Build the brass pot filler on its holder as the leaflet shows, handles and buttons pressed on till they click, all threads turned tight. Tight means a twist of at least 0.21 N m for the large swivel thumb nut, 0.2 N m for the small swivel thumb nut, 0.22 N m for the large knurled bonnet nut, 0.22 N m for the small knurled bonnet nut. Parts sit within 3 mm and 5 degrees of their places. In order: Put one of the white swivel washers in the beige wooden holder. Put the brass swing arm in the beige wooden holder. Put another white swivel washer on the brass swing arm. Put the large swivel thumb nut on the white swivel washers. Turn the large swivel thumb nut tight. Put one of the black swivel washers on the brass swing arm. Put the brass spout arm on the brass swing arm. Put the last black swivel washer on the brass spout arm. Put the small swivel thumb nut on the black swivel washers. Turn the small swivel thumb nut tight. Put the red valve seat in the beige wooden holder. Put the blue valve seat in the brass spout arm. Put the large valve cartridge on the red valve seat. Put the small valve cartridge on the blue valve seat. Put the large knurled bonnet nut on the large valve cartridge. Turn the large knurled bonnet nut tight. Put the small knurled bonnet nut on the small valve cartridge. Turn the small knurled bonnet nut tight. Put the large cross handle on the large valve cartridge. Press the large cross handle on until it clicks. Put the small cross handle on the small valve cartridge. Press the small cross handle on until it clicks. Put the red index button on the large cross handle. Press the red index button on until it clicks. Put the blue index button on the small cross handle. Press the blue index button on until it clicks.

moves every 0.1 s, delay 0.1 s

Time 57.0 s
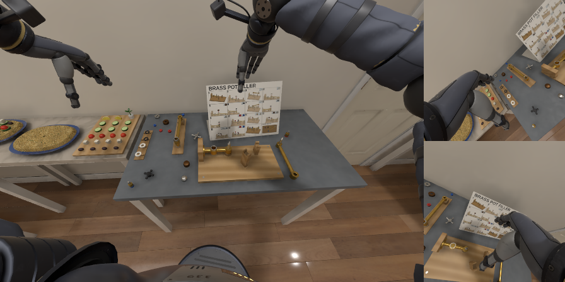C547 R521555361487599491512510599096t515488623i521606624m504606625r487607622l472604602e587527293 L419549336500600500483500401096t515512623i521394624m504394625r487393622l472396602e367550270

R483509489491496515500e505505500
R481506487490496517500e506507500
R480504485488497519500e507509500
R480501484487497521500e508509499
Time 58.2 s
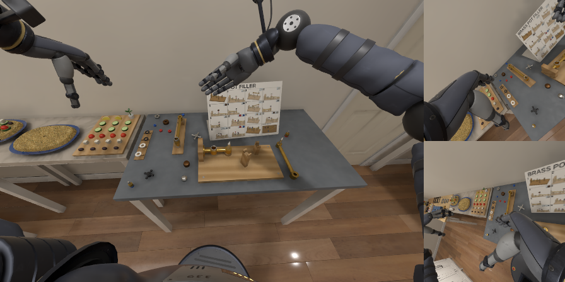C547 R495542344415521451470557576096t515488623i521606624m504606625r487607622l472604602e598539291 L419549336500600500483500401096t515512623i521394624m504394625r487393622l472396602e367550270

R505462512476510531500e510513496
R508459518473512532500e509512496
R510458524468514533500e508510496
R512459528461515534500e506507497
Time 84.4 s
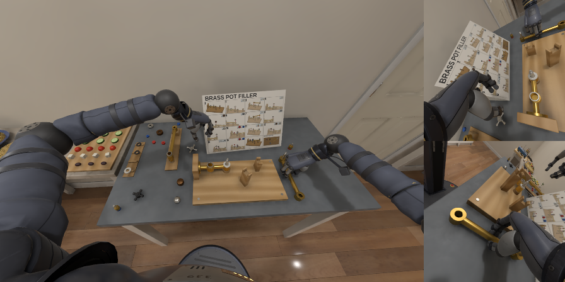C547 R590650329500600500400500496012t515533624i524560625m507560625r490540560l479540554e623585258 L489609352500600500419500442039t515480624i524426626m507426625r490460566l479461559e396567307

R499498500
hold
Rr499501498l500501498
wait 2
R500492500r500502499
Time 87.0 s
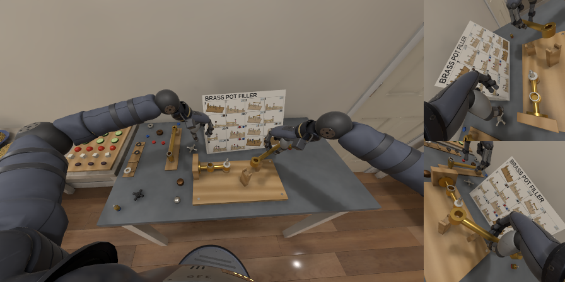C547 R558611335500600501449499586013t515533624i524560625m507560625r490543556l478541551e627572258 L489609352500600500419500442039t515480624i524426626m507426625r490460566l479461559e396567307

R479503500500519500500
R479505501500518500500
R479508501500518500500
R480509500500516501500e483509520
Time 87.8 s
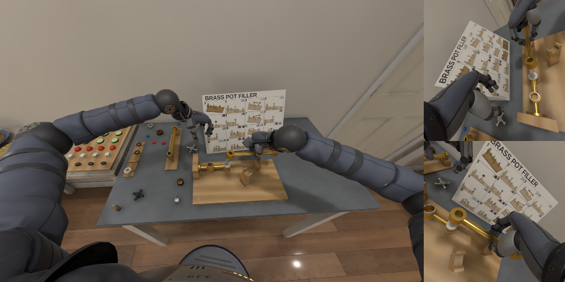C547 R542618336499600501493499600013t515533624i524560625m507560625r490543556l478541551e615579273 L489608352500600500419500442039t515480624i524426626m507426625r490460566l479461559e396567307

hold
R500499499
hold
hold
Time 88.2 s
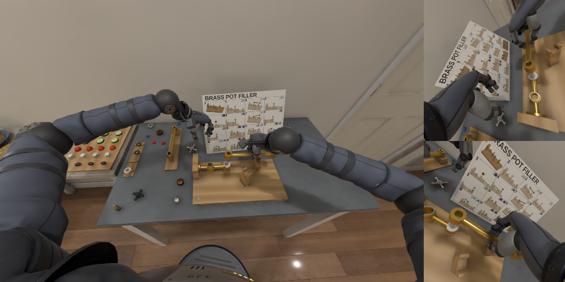C547 R541619336499600501495499600013t515533624i524560625m507560625r490543556l478541551e615580273 L489608352500600500419500442039t515480624i524426626m507426625r490460566l479461559e396567307

Rt503522492m498488494
hold
hold
R500501500499501499500
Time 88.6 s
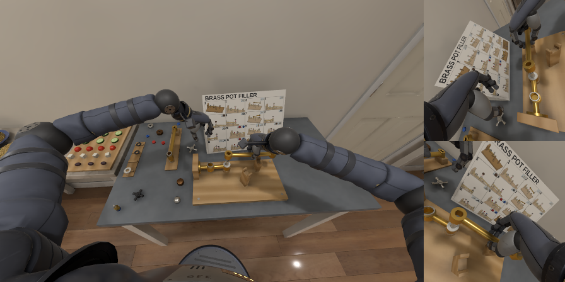C547 R541619336499600501495499600013t516533624i524560625m506560625r490543556l478541551e615580273 L489609352500600500419500442039t515480624i524426626m507426625r490460566l479461559e396567307

R500503501499501498500
R499504501
R500504501500500498500
R500505500
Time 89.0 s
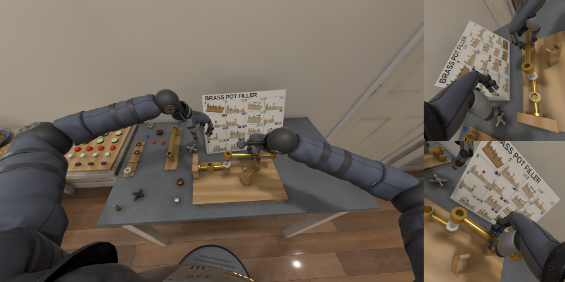C548 R541621336501600500496500600012t516533624i524560625m506560625r490543556l478541551e614580274 L489609352500600500419500442039t515480624i524426626m507426625r490460566l479461559e396567307

R500506500
R500507499
R500507499
R500507500
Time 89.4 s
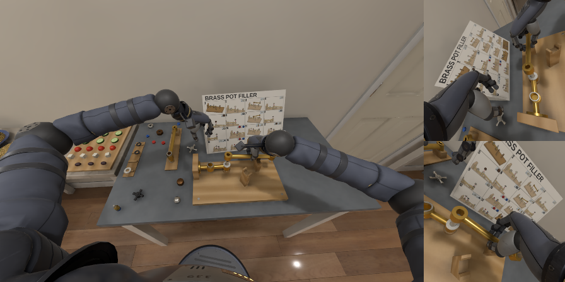C547 R542624337502600500496500600012t516533624i523560625m506560625r490543556l478541551e613582273 L489609352500600500419500442039t515480624i524426626m507426625r490460566l479461559e396567307

R499505500
hold
Rt501522492
R500499500
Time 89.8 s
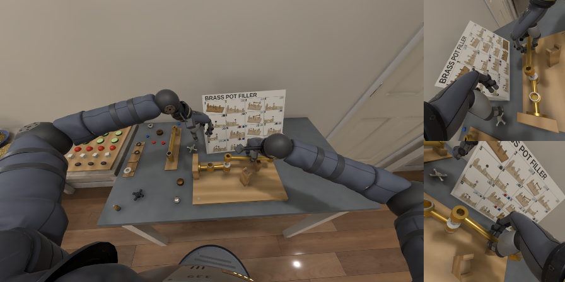C547 R541626337502600500496500600012t515533624i523560625m506560625r490543556l478541551e613583273 L489609352500600500419500442039t515480624i524426626m507426625r490460566l479461559e396567307

hold
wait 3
R500498499499500499500
R500497499499500498500
R499497500499499498500
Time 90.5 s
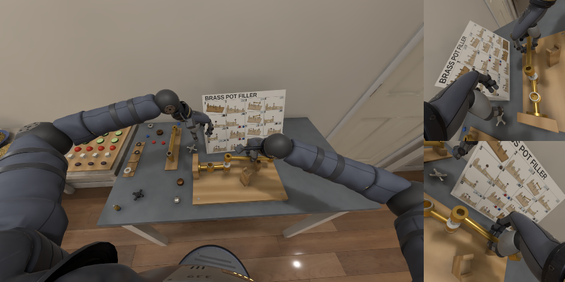C547 R541626337503600499496501600012t515533624i523560625m506560625r490543556l478541551e613582274 L489609352500600500419500442039t515480624i524426626m507426625r490460566l479461559e396567307

R499497500499498498500
hold
R500497500500499498500
R500497500499499498500
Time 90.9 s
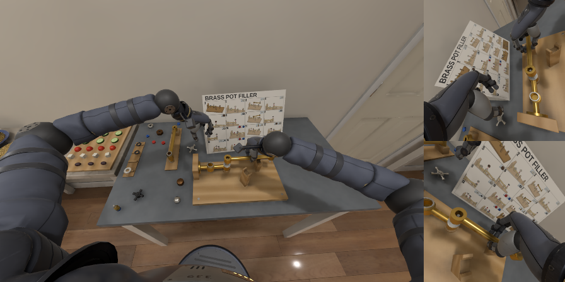C547 R541625337505600498494502600012t515533624i523560625m506560625r490543556l478541551e612582275 L489609352500600500419500442039t515480624i524426626m507426625r490460566l479461559e396567307

R500497500
hold
R500499500
R500500500
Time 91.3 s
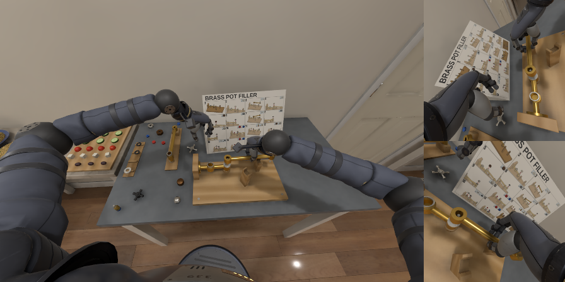C547 R541625337507600497493503600012t515533624i523560625m506560625r490543556l478541551e612581275 L489609352500600500419500442039t515480624i524426626m507426625r490460566l479461559e396567307

hold
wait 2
R500499499
hold
R500499499
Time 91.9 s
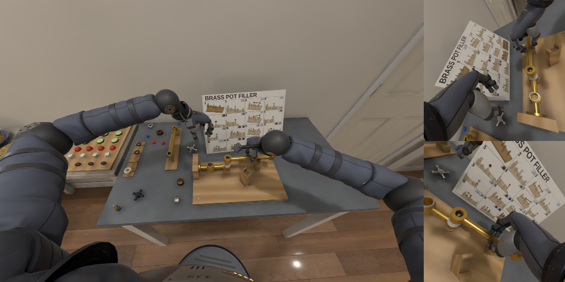C547 R541625337507600498493503600012t515533624i523560625m506560625r490543556l478541551e612582275 L489609352500600500419500442039t515480624i524426626m507426625r490460566l479461559e396567307

R500499499
Rt500522492
R501499499
R501499500
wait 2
R501499500
R500499500
R500500500
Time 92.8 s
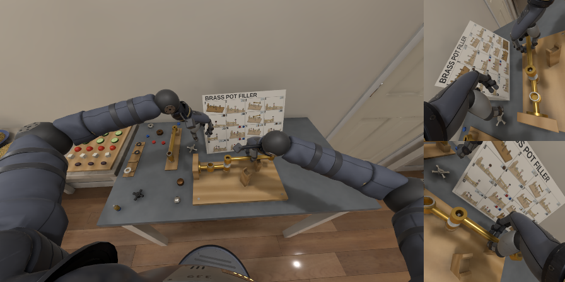C547 R541625337507600498493503600013t515533624i523560625m506560625r490543556l478541551e612582275 L489609352500600500419500442039t515480624i524426626m507426625r490460566l479461559e396567307

R500501500
R500501499
R500500499
hold
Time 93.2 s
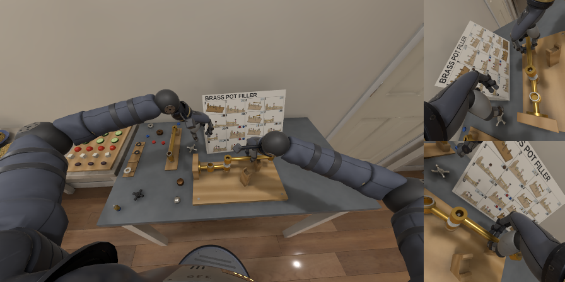C547 R541626337507600498493503600012t515533624i523560625m506560625r490543556l478541551e612582275 L489609352500600500419500442039t515480624i524426626m507426625r490460566l479461559e396567307

hold
R500499499500499499500
hold
R500499500500500500500
hold
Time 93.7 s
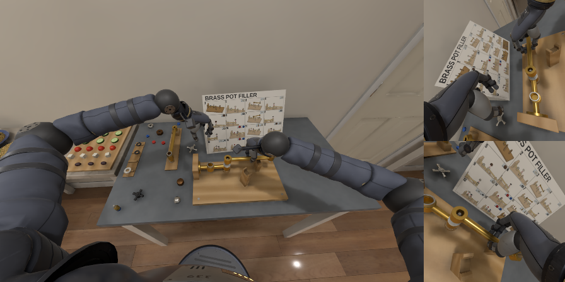C547 R541626337508600498492503600012t515533624i523560625m506560625r490543556l478541551e612582275 L489609352500600500419500442039t515480624i524426626m507426625r490460566l479461559e396567307

hold
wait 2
R500501499500500501500
R501505499501500502500
R501507500501500502500
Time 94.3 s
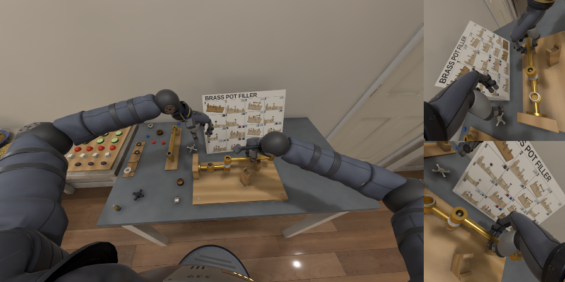C547 R541627337506600498493503600012t515533624i523560625m506560625r490543556l478541551e612583274 L489609352500600500419500442039t515480624i524426626m507426625r490460566l479461559e396567307

R500507500
R500508499
R500508499
R500507500
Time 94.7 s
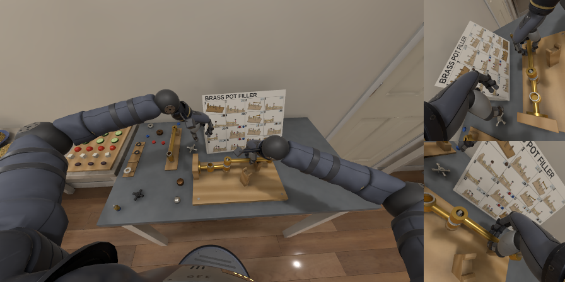C547 R541631337505600498493502600012t515533624i523560625m506560625r490543556l478541551e612585273 L489609352500600500419500442039t515480624i524426626m507426625r490460566l479461559e396567307

R500506500500500501500t500516495i499492497m500491496
Rt500506499i500497499m500497499
Rt500499500i500501500m500501500
Rt500498500i500503500m500502500
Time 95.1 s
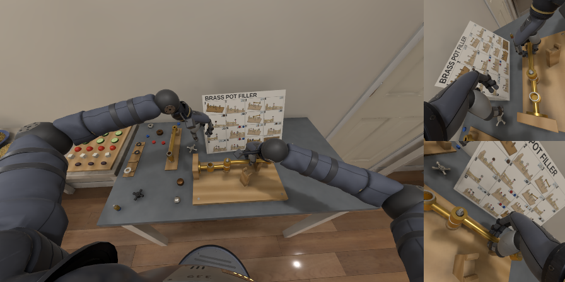C547 R541632337504600499493502600014t515532625i524560625m506560625r490543556l478541551e612585273 L489608352500600500419500442039t515480624i524426626m507426625r490460566l479461559e396567307

Rt500497499i500504500m500504500
Rt500496500i500505500m500505500
Rt500494500i500506500m500507500r500498504l500500503
Rr500499503l500499503
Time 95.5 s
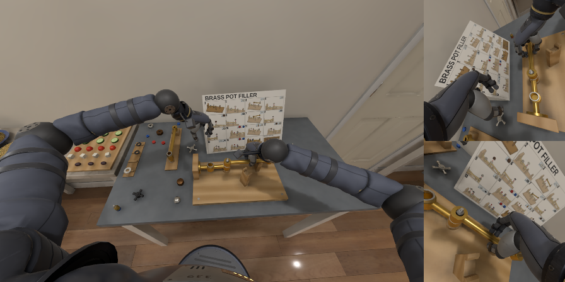C547 R541633337504600498493502600022t515528624i524565625m506565625r490543556l478541551e612586273 L489609352500600500419500442039t515480624i524426626m507426625r490460566l479461559e396567307

Rr500498507l501498506
Rr500500504
Ri500501500r500500504l500500503
Rr500500502l500500502
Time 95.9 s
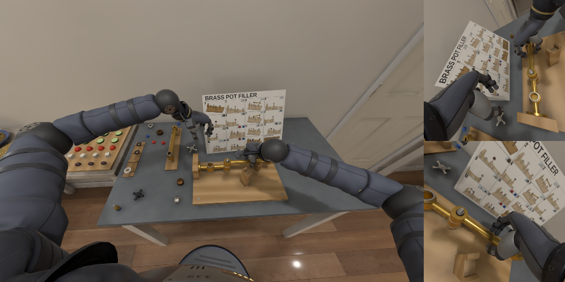C547 R541633337504600498493502600030t515524624i524568625m506569625r490541563l479539557e612586273 L489609352500600500419500442039t515480624i524426626m507426625r490460566l479461559e396567307

Rr500500502l500500502
hold
Rr500499501
Rr500499501
hold
Rr500500501
R500501500
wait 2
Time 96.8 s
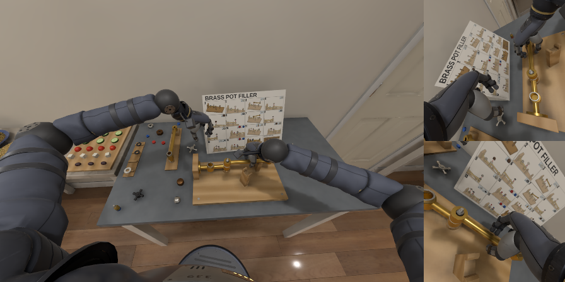C547 R541633337504600498493502600030t515524624i524569625m506569625r490540566l478540559e612586273 L489608352500600500419500442039t515480624i524426626m507426625r490460566l479461559e396567307

hold
R500491500e502493502 L489503498500497500500
R501481500e503488504 L477506496500494500500
R505471500500499500500 L465510493500490500500
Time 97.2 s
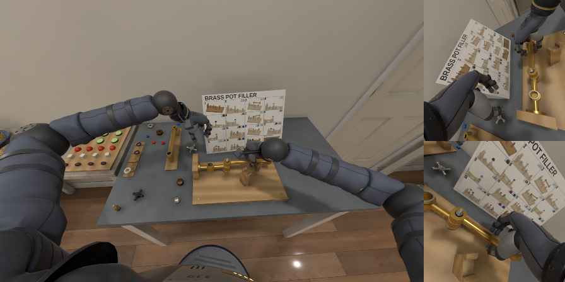C547 R541629337504600498493502600030t515524624i524569625m506569625r490540566l478540559e612583273 L484610352500600500421500438039t515480624i524426626m507426625r490460566l479461559e392567304

R511465500500498500500 L456513490500487500500
R523465501500496500500 L452513489500485500500
R534468501500494500500 L451513488500484500500
R543475502500492501500 L452513488500484500500
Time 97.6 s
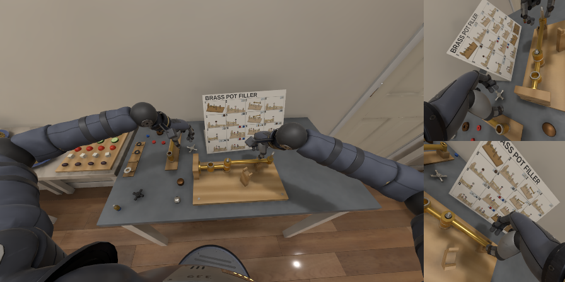C547 R551615337504600499487502599030t515524624i524569625m506569625r490540566l478540559e620575269 L465615347501600500437501423039t515480624i524426626m507426625r490460566l479461559e378566290

R547482502500490501500 L452514488500484501500
R549490501500490501500 L451514489500484501500
R549497500500489501500 L450514489500484500500
R549503499500489501500e516489467 L450514489499484500500
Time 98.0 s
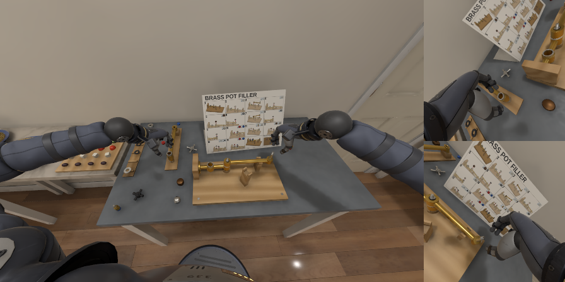C547 R572610338502600499471502596030t515524624i524569625m506569625r490540566l478540559e630569254 L443622343500600501457501410039t515480624i524426626m507426625r490460566l479461559e368562272

R549508497500489501500 L451514489499484500500
R548513496500489501500 L451514490500484500500
R547518495500489501500 L451516490500484501500
R545520494501489500500 L451517491500485501500
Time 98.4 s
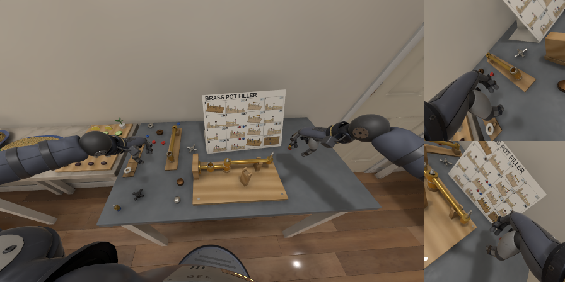C547 R593615336501600499456501590030t515524624i524569625m506569625r490540566l478540559e634567242 L421628338500600500481500402039t515480624i524426626m507426625r490460566l479461559e363555258

R543521492501490500500 L453517492500486500500
R537520492500491500500 L458516493500487500500
R529518493500493500500 L465514495500489501500
R520514494500495500500 L475512497500493501500
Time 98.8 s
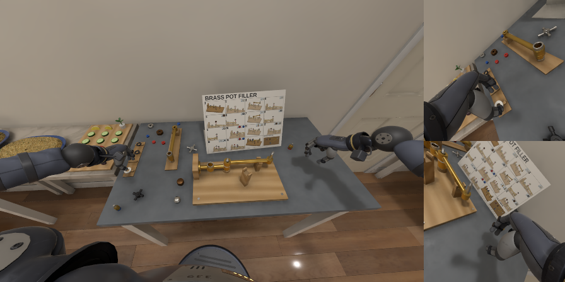C547 R609624333500600500445500583030t515524624i524569625m506569625r490540566l478540559e635568236 L402635335500600500500500400039t515480624i524426626m507426625r490460566l479461559e362551251

R513510496500497500500 L485509499500496500500
R506505498500498500500 L492506499
R502501500 L497502500500499500500
L500500500
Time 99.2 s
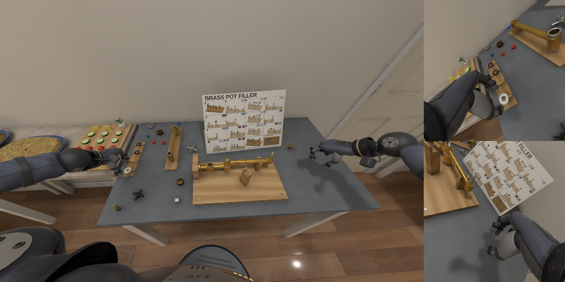C547 R613626331500600500442500581030t515524624i524569625m506569625r490540566l478540559e635568235 L398638335500600500504500400039t515480624i524426626m507426625r490460566l479461559e362550250

hold
hold
L500500500
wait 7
L501508501
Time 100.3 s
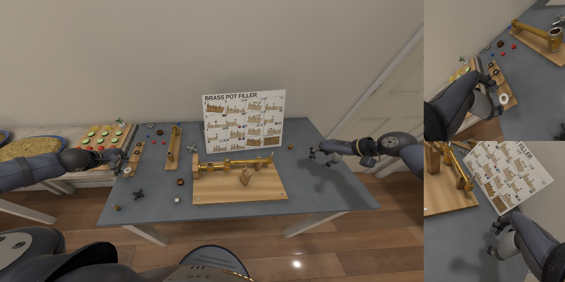C547 R613626331500600500442500581030t515524624i524569625m506569625r490540566l478540559e635568235 L398638335500600500504500400039t515480624i524426626m507426625r490460566l479461559e362550250

L502516502
L501520502
L500519501
L500515500
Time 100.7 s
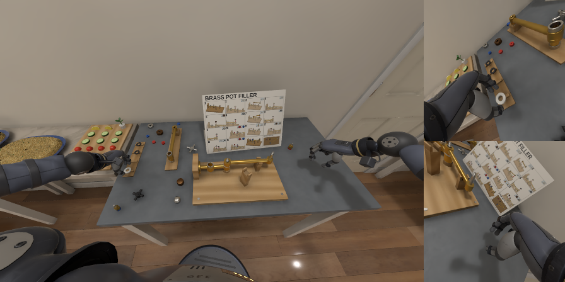C547 R613626331500600500442500581030t515524624i524569625m506569625r490540566l478540559e635568235 L399645336500600500504500400039t515480624i524426626m507426625r490460566l479461559e362554254

L500510499
L500505500
hold
hold
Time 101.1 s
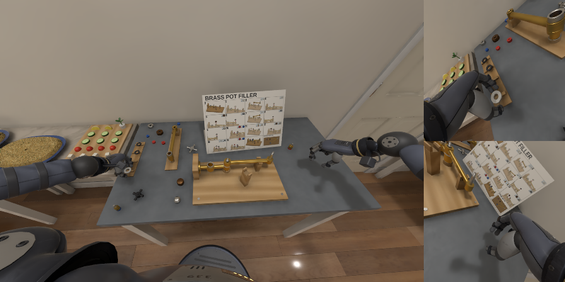C547 R613626331500600500442500581030t515524624i524569625m506569625r490540566l478540559e635568235 L399649336500600500504500400039t515480624i524426626m507426625r490460566l479461559e362555256

Lt500496500i499506500m500504500
Lt500495500m500505500
Li500507500m500505500
Lt500496500i500507499m500505500
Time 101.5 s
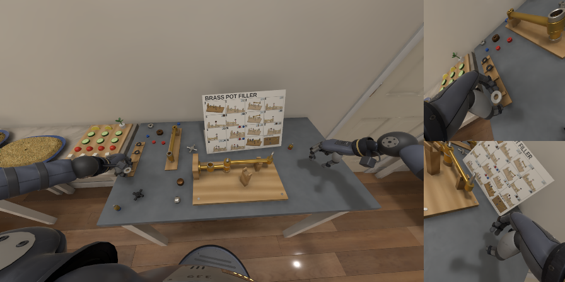C547 R613626331500600500442500582030t515524624i524569625m506569625r490540566l478540559e635568235 L399648336500600500504500400029t515476624i523432626m507431625r490460566l479461559e362555256

Lt500496500i500507499m500505500
Lt500501500i500502500m500505500
Lt500496499i500502499m500501499
Lt501489498i499504499m500503499r500500498l500500499
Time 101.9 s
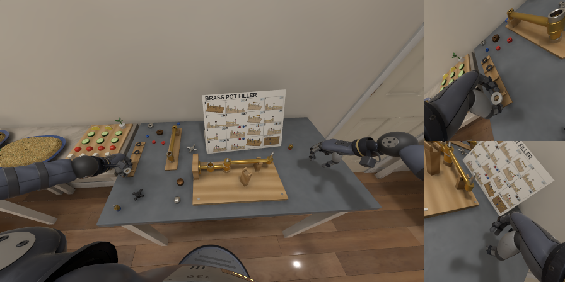C547 R613626331500600500442500582030t515524624i524569625m506569625r490540566l478540559e635568235 L399648336500600500504500400027t515477625i524435626m507435626r490460566l479461559e362555256

Lt502482496i499507498m499505498r500500497l500500497
Lt501487497i499506499m499505498
Lt501488497i499508498m500506498r500500497
Lr500500497l501499498
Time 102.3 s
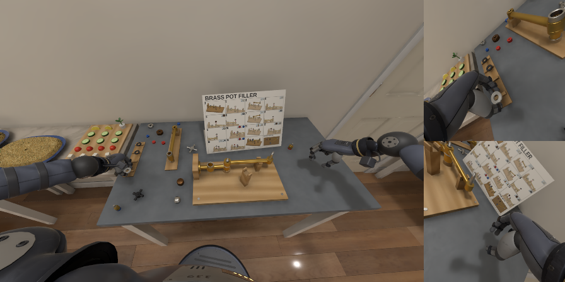C547 R613626331500600500442500581030t515524624i524569625m506569625r490540566l478540559e635568235 L399648336500600500504500400024t515474624i524435626m506434625r490460563l479461557e362555255

Lm500506498l501499498
Lr500500497l501499498
Ll500500498
L500499500r500499497l500500498
L500493500
